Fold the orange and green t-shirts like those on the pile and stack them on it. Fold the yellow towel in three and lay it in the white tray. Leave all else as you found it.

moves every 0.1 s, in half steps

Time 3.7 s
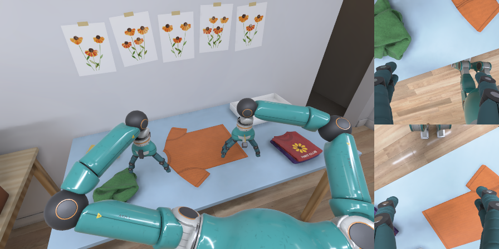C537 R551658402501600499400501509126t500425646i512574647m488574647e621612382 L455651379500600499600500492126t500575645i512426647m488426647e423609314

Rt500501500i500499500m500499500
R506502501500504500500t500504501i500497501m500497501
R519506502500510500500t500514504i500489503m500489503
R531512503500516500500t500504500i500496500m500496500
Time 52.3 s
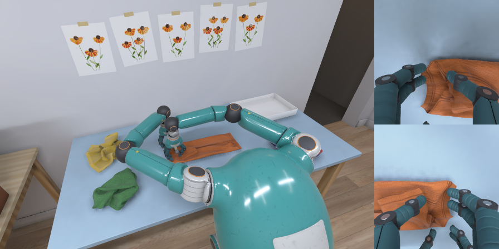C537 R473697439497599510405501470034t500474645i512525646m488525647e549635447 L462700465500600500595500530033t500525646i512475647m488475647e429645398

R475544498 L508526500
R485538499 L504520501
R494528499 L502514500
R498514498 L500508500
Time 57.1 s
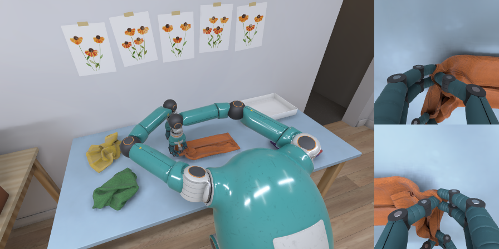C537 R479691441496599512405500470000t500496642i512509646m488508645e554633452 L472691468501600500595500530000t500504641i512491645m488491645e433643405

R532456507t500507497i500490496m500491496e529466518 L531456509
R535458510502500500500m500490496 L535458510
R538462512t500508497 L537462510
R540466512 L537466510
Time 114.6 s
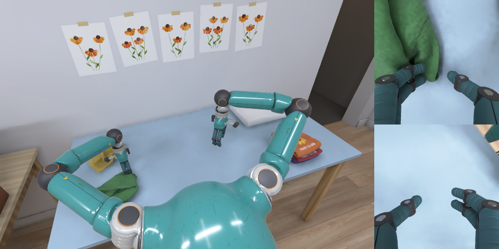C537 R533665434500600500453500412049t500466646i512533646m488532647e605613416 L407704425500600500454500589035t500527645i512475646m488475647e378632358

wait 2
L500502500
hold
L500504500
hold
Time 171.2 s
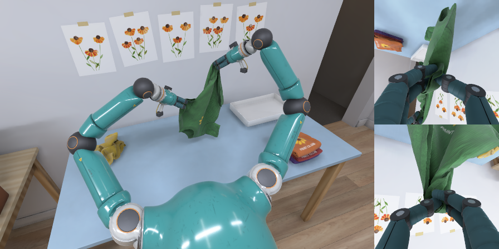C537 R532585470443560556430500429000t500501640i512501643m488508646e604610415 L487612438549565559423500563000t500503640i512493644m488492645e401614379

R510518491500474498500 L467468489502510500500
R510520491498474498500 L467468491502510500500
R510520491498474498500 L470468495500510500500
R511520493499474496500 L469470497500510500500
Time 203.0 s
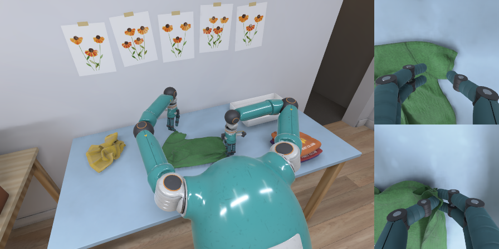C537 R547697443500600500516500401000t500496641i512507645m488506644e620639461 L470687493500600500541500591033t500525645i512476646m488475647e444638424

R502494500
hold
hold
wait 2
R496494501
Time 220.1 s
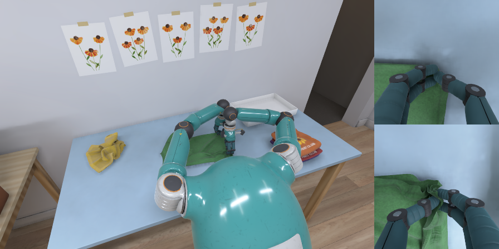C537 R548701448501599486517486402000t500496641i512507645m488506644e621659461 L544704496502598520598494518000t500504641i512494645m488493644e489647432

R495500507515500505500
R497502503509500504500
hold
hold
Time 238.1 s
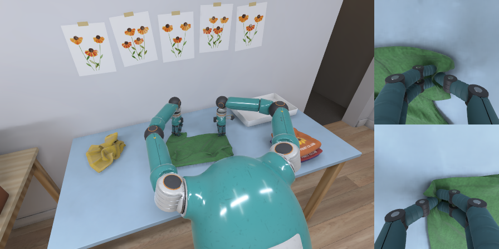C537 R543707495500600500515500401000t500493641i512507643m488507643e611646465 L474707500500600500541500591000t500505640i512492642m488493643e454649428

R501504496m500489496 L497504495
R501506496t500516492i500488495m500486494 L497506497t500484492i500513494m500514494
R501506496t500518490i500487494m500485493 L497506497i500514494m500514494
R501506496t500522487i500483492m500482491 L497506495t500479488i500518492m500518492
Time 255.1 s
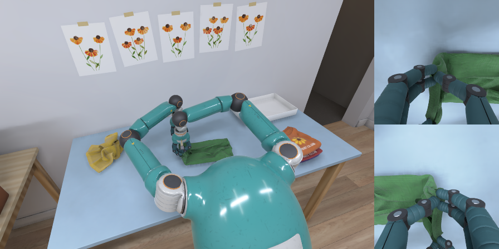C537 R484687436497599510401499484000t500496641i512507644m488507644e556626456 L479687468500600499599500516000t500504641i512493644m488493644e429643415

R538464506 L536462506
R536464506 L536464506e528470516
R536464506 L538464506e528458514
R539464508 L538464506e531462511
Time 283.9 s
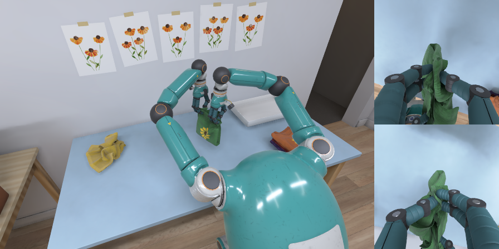C537 R530644447497600504425500434000t500495641i512507644m488509644e602609461 L512644470504600495575500566005t500511642i512488645m488488645e469610415

R525482502502466500500e530478495 L498482474500466500500
R526484504502466500500e529488500 L500484471500466500500m500522489
R528486504500468500500e524500505 L502486473500468500500
R526488504500468498500e520504506 L502486473500468500500
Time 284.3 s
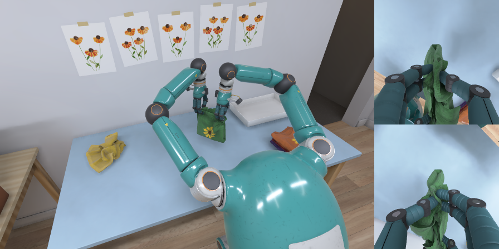C537 R537640447496600503447500415000t500495641i512507644m488509644e608606461 L512640464505600497553500585005t500510642i512488645m488488645e466607410

R524488505500468498500e518506506 L504488472500466500500
R522490505500468500500e525498502 L506492474498466498500
R520492506500466500500e526490498 L507494476498466498500
R518494506500466500500e518496500 L509492475500466500500t500475485
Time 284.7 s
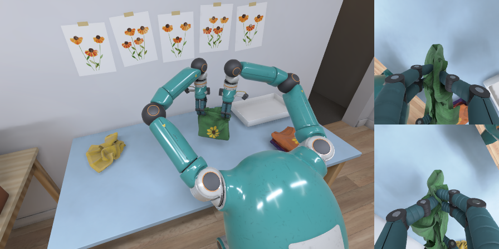C537 R542638449496600501470500405000t500495641i512507644m488509644e613606461 L513638458506600498530501595005t500510642i512488645m488488645e463605407

R516494507500468500500e513504503 L509492475500468500500
R514494507500468500500e511506504 L509494475500468500500
R514494507502466500500e514496499 L511496475500466500500
R514496507502466500500e518490496 L513496475500466500500
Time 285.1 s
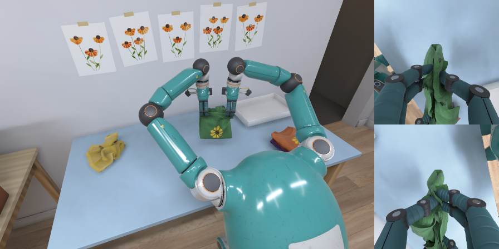C537 R545637450495600501495500400000t500495641i512507644m488509644e616606461 L515637452505600500505500600004t500510642i512488645m488488645e462602403

R514496507500468500500m500479489e514496499 L515494474500466498500e496494491
R512496509500468500500e511504504 L515496474498466498500
R511498512500468500500e511502502 L515498474498468500500
R511498512500468500500e514494497 L517498474500468500500
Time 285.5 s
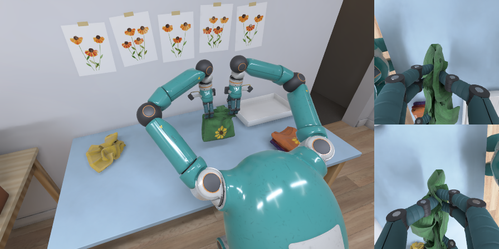C537 R548636452495600499520500402000t500495641i512507644m488509644e619606461 L518636447506600501480500598004t500509642i512488645m488488645e461600400

R510498508500474500500e510496498 L516498478500474500500
R505498505500482500500e504498499 L511498485500482500500
R503500503500490500500 L505500493500490500500
hold
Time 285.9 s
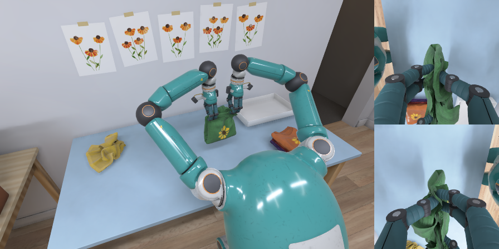C537 R549635453495600498534500406000t500495641i512507644m488509644e621605461 L521636443505600502466500594004t500509642i512488645m488488645e461598398

L500500500
hold
hold
hold
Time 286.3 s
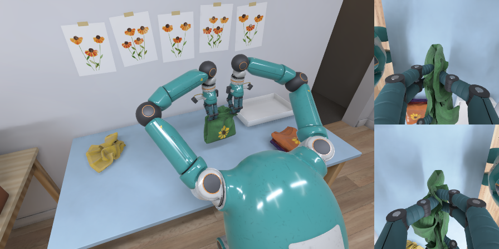C537 R549635453495600499534500406000t500495641i512507644m488509644e621605461 L521636443505600502466500594004t500509642i512488645m488488645e461598398

hold
hold
hold
hold
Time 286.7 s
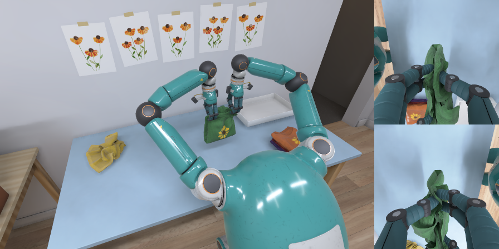C537 R549635453495600499534500406000t500495641i512507644m488509644e621605461 L521636443505600502466500594004t500509642i512488645m488488645e461598398

hold
hold
hold
hold
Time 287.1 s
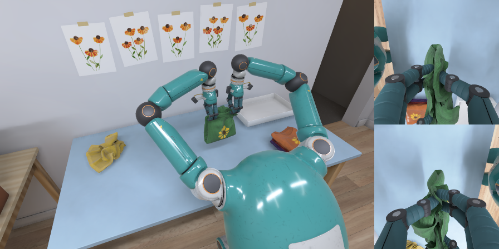C537 R549635453495600498534500406000t500495641i512507644m488509644e621605461 L521636443505600502466500594004t500509642i512488645m488488645e461598398

hold
hold
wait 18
B500499500
B499497500
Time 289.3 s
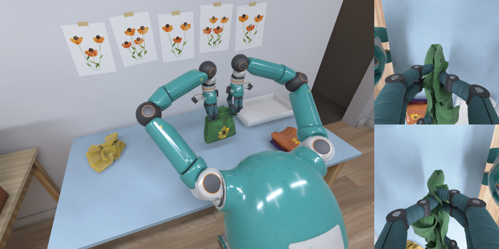C537 R549635453495600499534500406000t500495641i512507644m488509644e621605461 L521636443505600502466500594004t500509642i512488645m488488645e461598398

B498493500
B496489500
R502500500 B495486500
B495484500
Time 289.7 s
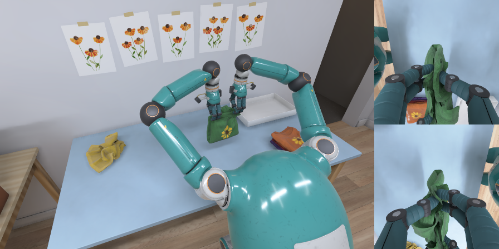C537 R553636453495600498534500406000t500495641i512507644m488509644e626605461 L524636443505600502466500594004t500509642i512488645m488488645e466598398

B494481500
B493478500
B492475501
B491473501
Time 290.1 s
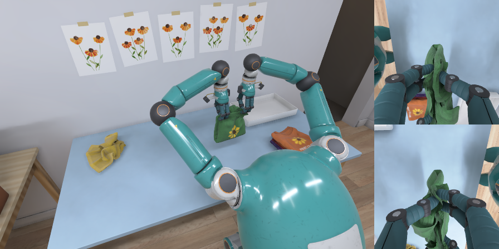C537 R564636453495600498534500406000t500495641i512507644m488509644e635605461 L535636443505600502466500594004t500509642i512488645m488488645e476598398

B490471500
B490468500
B489467500
B489465500
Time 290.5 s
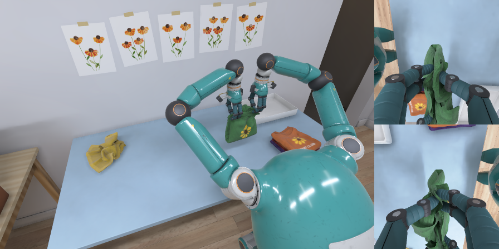C537 R578636453495600498534500406000t500495641i512507644m488509644e650605461 L550636443505600502466500594004t500509642i512488645m488488645e490598398

B488464500
B488463501
B488462501
B487461500
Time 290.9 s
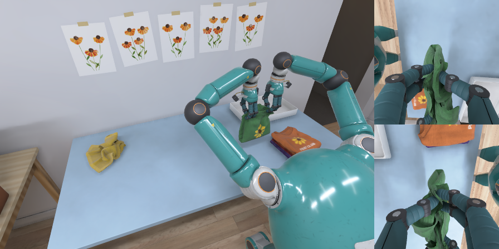C537 R595635453495600499534500406000t500495641i512507644m488509644e667605461 L567636443505600502466500594004t500509642i512488645m488488645e507598398

B487461500
B488462501
B488462501
B488462500
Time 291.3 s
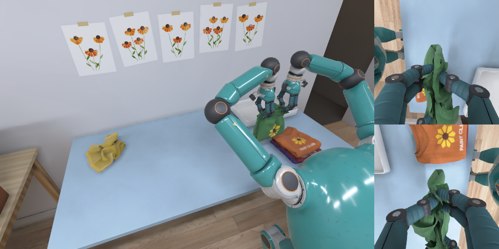C537 R613636453495600498534500406000t500495641i512507644m488509644e685605461 L584636443505600502466500594004t500509642i512488645m488488645e525598398

B488463500
B488465500
B488466500
B489467501
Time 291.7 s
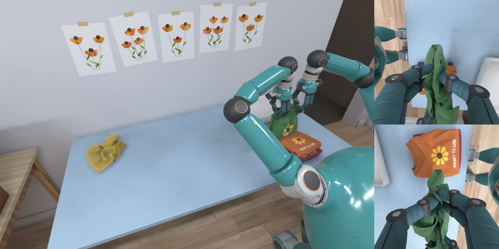C537 R630636453495600498534500406000t500495641i512507644m488509644e702605461 L601636443505600502466500594004t500509642i512488645m488488645e542598398

B490469501
B491472500
B492474500
B492476500
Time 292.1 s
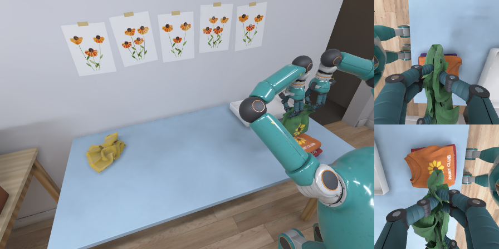C537 R642636453495600498534500406000t500495641i512507644m488509644e715606461 L613636443505600502466500594004t500509642i512488645m488488645e556598398

B493479500
B494482500
B495485500
B496488500
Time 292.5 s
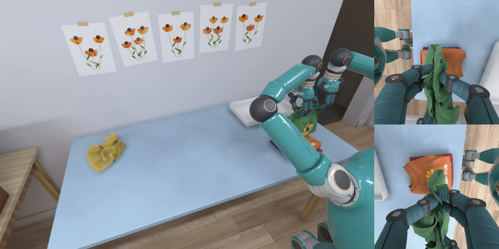C537 R652636453495600498534500406000t500495641i512507644m488509644e724606461 L624636443505600502466500594004t500509642i512488645m488488645e564598397

B497491500
B498494500
hold
hold
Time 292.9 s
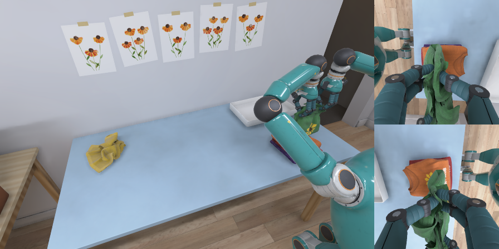C537 R655635453495600498534500406000t500495641i512507644m488509644e727606461 L627636443505600502466500594004t500509642i512488645m488488645e567598397

hold
hold
hold
hold
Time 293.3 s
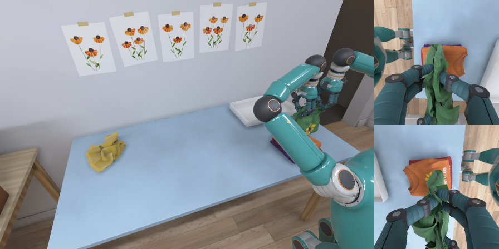C537 R655636453495600498534500406000t500495641i512507644m488509644e727606461 L626636443505600502466500594004t500509642i512488645m488488645e567598397

hold
hold
hold
hold
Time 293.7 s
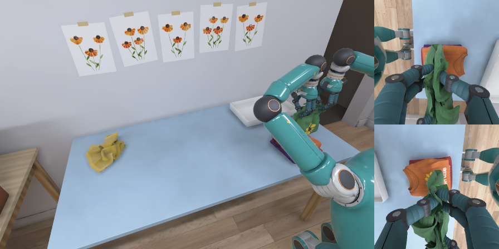C537 R655636453495600498534500406000t500495641i512507644m488509644e727605461 L626636443505600502466500594004t500509642i512488645m488488645e567598397

R509502494 L509502494
R518504488500498500500 L517502486500498500500
R527504482 L527504475500496500500
R534508478500496500500 L534508470500496500500e508498506
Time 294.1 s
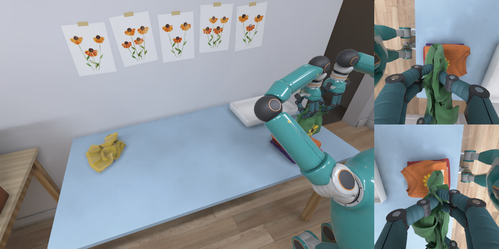C537 R658636451495600498535500406000t500495641i512507644m488509644e730606462 L630636440505600502464500593004t500509642i512489645m488488645e568598397

R535512476 L536510469500496500500e507504513
R533516474500496500500 L535516472500496500500e507504511
R525526476500496500500 L525526474500496500500
R516536478 L515534476
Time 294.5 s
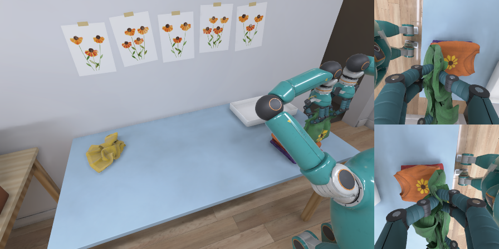C537 R665640445495600499538501408000t500495641i512507644m488509644e737608462 L637640433505600502462499593004t500509642i512489645m488488645e569598399

R507542486498498498500 L507542484498498498500
R501544496e508516508 L501546496
R494544512496500499500e504518509 L494544512496500499500
R489538525494500499500e498522511 L491538525493500497500
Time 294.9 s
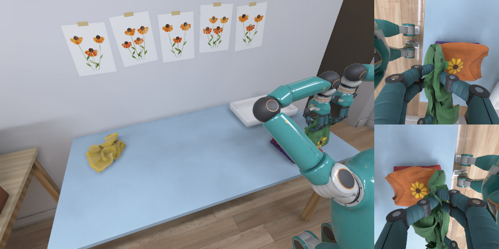C537 R666650444495600497539499408000t500495641i512507644m488509644e738611464 L637650432505600501462501592004t500509642i512488645m488488645e567601401

R487536534491500498500 L487536534493498497500
R486534536491500498500 L485534534493498497500
R485532534491500498500 L485532534491500496500
R485530534493500497500 L486530536491500496500
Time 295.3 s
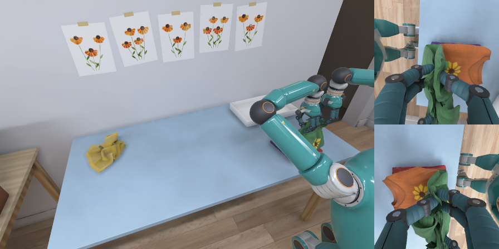C537 R663657451497599490539492408000t500495641i512507644m488509644e736617467 L635657439508600494461508592004t500509642i512488645m488488645e566607405

R484530537493500497500 L484530537493500497500
R484530538493500497500 L484530537493500497500
R484530537493500497500 L486530536493500497500
R484530537493500497500e483514506 L486530536494498499500
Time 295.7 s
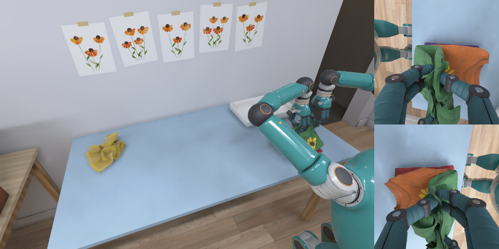C537 R659664459499599485538486409000t500495641i512507644m488509645e733623469 L631664447510599488462514591004t500509642i512488645m488488645e567613409

R486530536491500498500 L486530536493498497500e508516519
R485530534491500498500 L486532536491500498500e510512516
R485534534493500497500 L485532534491500498500e510514516
R485534534493500497500 L485534534493500497500e511520520
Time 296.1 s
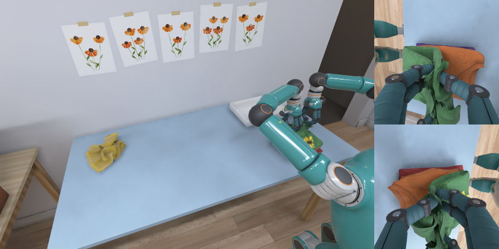C537 R656671467501598478538479410000t500495641i512507644m488509645e728627470 L628671455511598482462521590004t500509642i512488645m488488645e569616413

R487532534491500498500 L485534534493500497500e511524522
R487534532491500498500 L487534532491500498500i500523488m500523489e511528522
R487536532491500498500 L487536532491498496500e511530522
R487538532491498496500 L487538532491498496500e516526523
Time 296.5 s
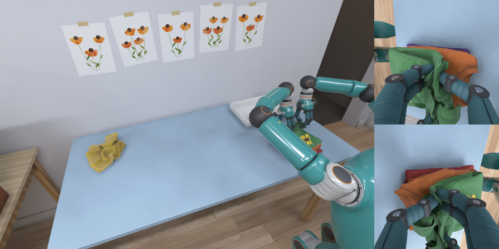C537 R653679474503596471537472411000t500495641i512507644m488509645e723632472 L625679462513596475463528588004t500509642i512488645m488487645e571622418

R486538530493500497500 L488538529493500497500
R488536527496500499500 L490538527496500499500
R492532520496500499500 L492532520496500499500
R495522513 L493522514496500499500
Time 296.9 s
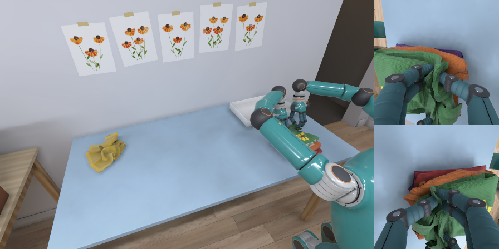C537 R651687480505594466537467413000t500495641i512508644m488509645e717637472 L623687468515594471463533587003t500508641i512488646m488487646e574628422

R497512507 L497512507
R498504502500500500500
R500500500
hold
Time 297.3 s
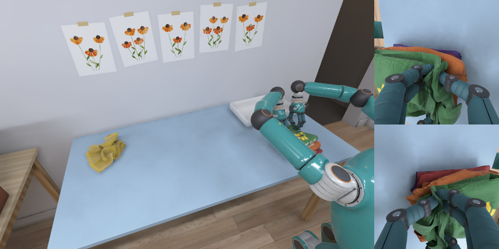C537 R651688480505594466537467413000t500495641i512508644m488509645e717638472 L622688469515594470464534587003t500508641i512488646m488487646e575629423

hold
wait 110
R500500500498500500500
R498502502t500517490i500485493m500483492 L498500502t500481489i500519490m500519490
R497502503498500498500t500500499i500500499m500498498 L497500505498498500500t500497498i500505497m500505497
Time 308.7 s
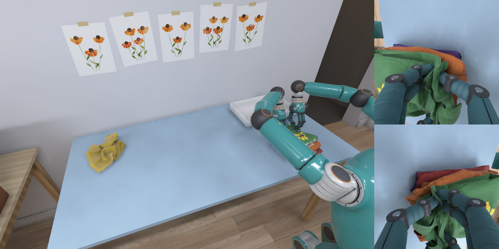C537 R650688481505594465537466413000t500495641i512508644m488509645e716639472 L622688469515594470464534587004t500509642i512488646m488487646e575629423

R497502505t500481504i500515502m500514501 L495502507t500515503i500489500m500490500
R497500507t500476505i500520503m500518502 L495502507t500520504i500484501m500485501
R497498507t500475504i500520502m500519502 L497500507t500520503i500483501m500484501
R497498507t500489501i500510501m500510501 L499498506t500511502i500491501m500491501
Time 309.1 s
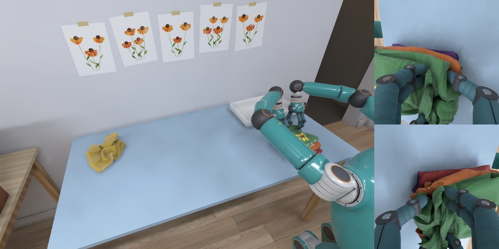C537 R650688482506593465536465414034t500473645i512525646m488525646e715639472 L621688470515594469463534586035t500527645i512475646m488475646e576629423

R497498507t500497500m500503500 L499496506t500503500i500497500m500497500
R497496505t500501500 L497494507t500499500
R495494507t500503500i500498500m500498500 L497494507t500496499i500502500m500502500
R496496509t500507499i500495499m500495499 L495496507t500493498i500505499m500505499
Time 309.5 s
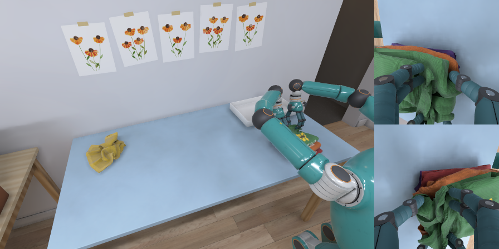C537 R649687483506593465536465414040t500471645i512528646m488528646e713638471 L621687472515594469463534586040t500529645i512472646m488472646e577629424

R496498511502498502500t500509498i500493499m500492499 L494498510502500500500t500490498i500507499m500507499
R495498513504500501500t500506499m500494499 L495498513504500501500t500494499
R492496518504500501500t500502500 L492498518504500501500t500498500i500503500m500503500
R491498523504500501500t500493502i500506501m500506501 L491498523504500501500
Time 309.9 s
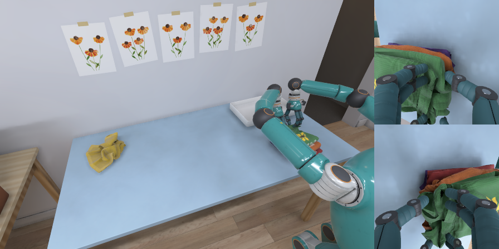C537 R648687486505594467537467413026t500478644i512522646m488521645e711638471 L620686475515595471463532587026t500521644i512478645m488478645e578629425

R489500525504500501500 L490500527505500503500t500501501
R488500527504500501500t500494501 L490500527505500503500
R488500527504500501500 L488500527504500501500t500508501i500494501m500494501
R488498527506500501500 L488500527504500501500t500507501
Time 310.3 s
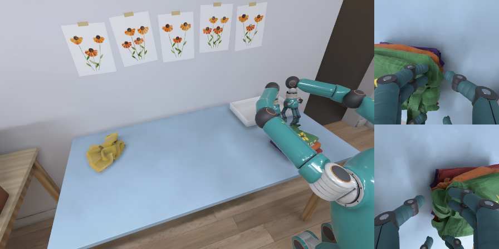C537 R646687492504595469537470412039t500471646i512528647m488527647e705638470 L618686480514596474462529588027t500522645i512478646m488478646e581630426

R488496527507500503500 L488498527507500503500
R489494525509500504500 L489492525509500504500
R491484523511500504500 L491482523511500504500
R492472518513500503500 L492472518513500503500
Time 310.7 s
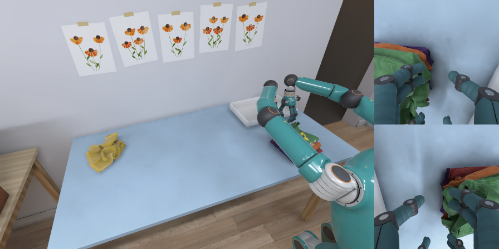C537 R643685498502597476538477411040t500471646i512528647m488527647e702637468 L615685486512597480462523590039t500529645i512473647m488473647e583629427

R494456510515500505500e512466497 L494456512515500505500
R498444502518500506500e529456500 L499442504518500506500
R503434495518500506500 L503436495518500506500
R505432487516500507500 L505432487515500505500
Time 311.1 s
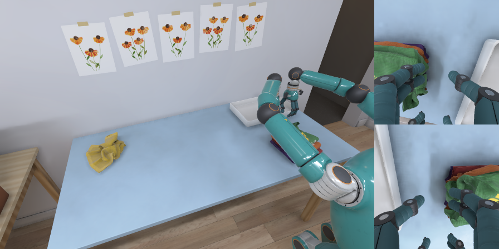C537 R642673499499599488539490408040t500471646i512528647m488527647e706628468 L614673488508599493461510592039t500529645i512472647m488472647e581622424

R508432480515500505500 L508432480515500505500
R511438477513500503500 L509438477513500505500
R507462484507500503500 L507462484507500503500
R503488495
